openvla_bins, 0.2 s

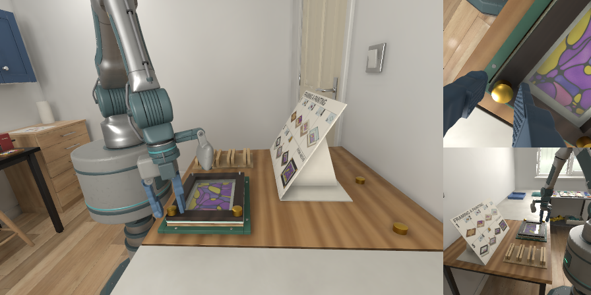R -107 148 528, 16 93 33, 95 -24 20, 38. Base. Camera 352, -8 -94 -32

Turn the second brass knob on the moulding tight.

125 127 133 120 45 100 107 128 128 128
